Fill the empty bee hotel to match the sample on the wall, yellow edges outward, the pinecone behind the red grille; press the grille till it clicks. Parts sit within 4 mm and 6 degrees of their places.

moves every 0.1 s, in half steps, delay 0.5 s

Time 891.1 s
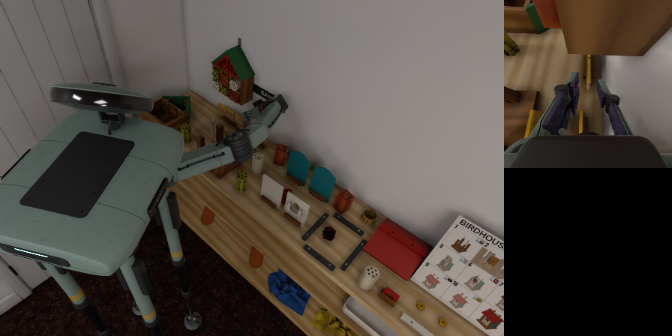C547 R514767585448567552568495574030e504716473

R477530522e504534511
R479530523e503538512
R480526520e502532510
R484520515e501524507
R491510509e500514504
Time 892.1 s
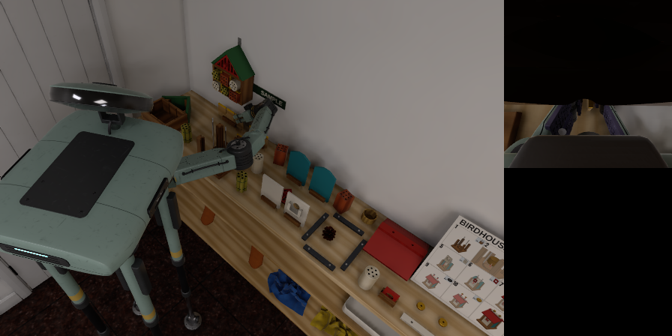C547 R503781595447567552568496574016e506731478

hold
hold
hold
hold
hold
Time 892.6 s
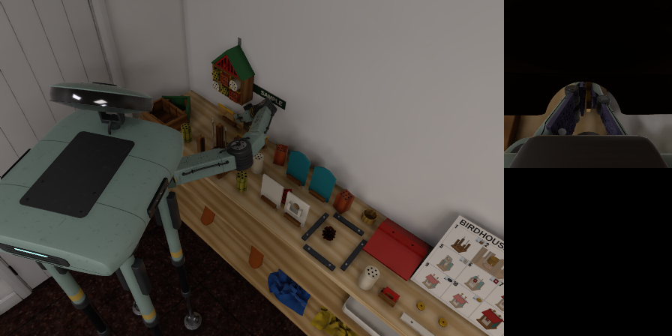C547 R503781595448567553568496573006e506731478

R505492494e502504495
R514482484e506512487
R525468474e508516482
R525458465e509508471
R503460455
R472470450
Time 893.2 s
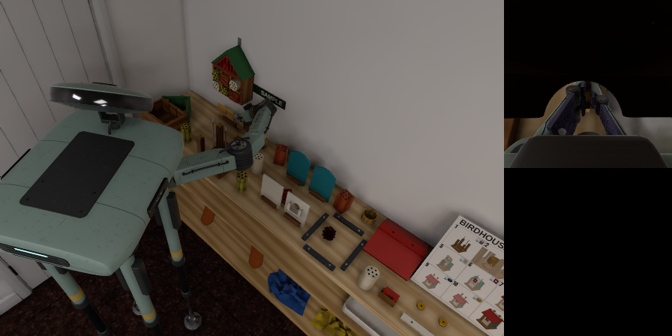C547 R503781595448567552568496573005e506731478

R451476447
R444476444e505474430
R453478454e502474448
R461478469e499478464
R466464487499498502500e497478488
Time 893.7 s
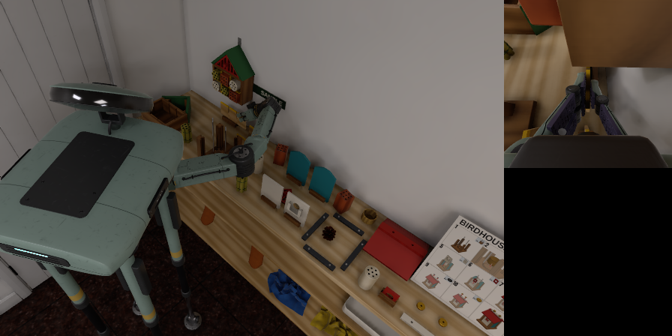C547 R506772587448567553569496573005e508732471

R464448501e494468499
R448436509e495474506
R428432514499498502500e496482514
R413440518e494474519
R401450521499498502500e494480524
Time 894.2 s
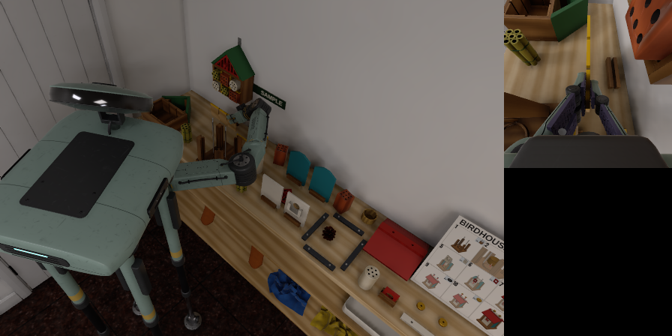C547 R494766576448567553569496573005e509726455

R394466520e496490524
R390476520498500504500e493486530
R390486520e489474534
R385492521e490484542
R387496521499498502500e491492544
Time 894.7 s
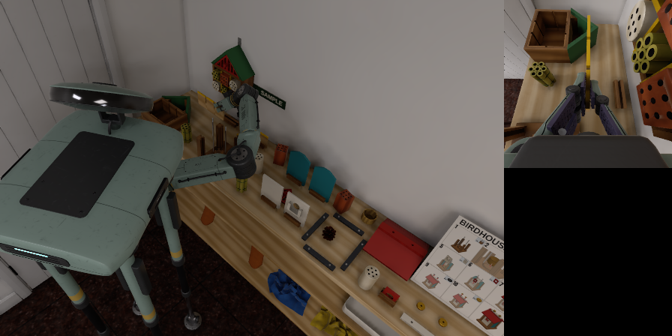C547 R477751579447568551568497574005e507719457

R385500521e485486552
R385506521
R391514519e483494556
R414534511501500503500e490510546
R436552506e494512532
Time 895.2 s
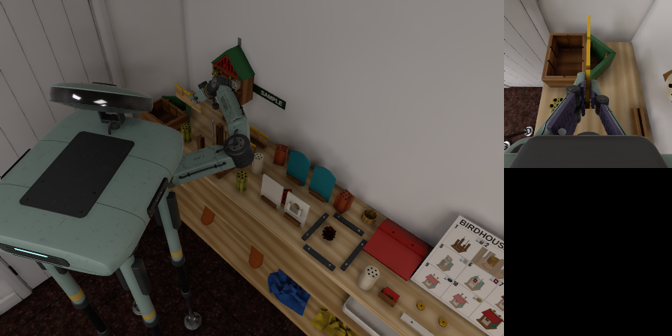C547 R448746584446568550568499574005e505714466

R467552500e498508514
R486540498e499506508
R498520499
hold
hold
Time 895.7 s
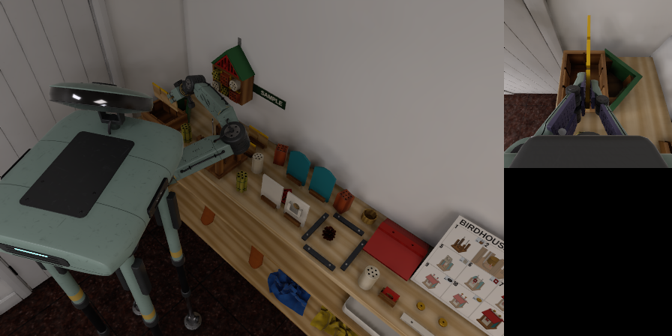C547 R420752589445567550567500574005e501712481

hold
hold
hold
R503500499
hold
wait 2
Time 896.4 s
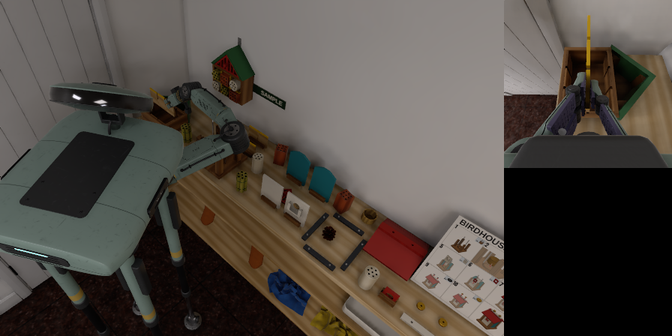C547 R418758589445567550567500574005e501713482

R493504506498498499500
R487508509
R487512509497498497500
R495512506494500493500
R498506504486500487500e481480527
R497502501480500480500e476482538
R497502501478500475500e470482546
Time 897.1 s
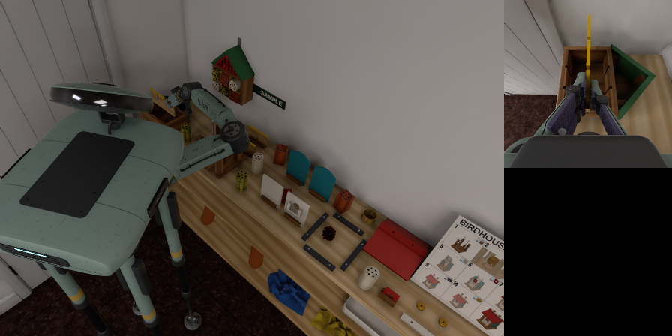C547 R418758589445568549566500575005e500714484

R499502502477500472500e467482549
R499500502477500472500e465488552
R497500501478500475500e464494554
R499502502478500475500e463498553
R499502502479500478500e463500552
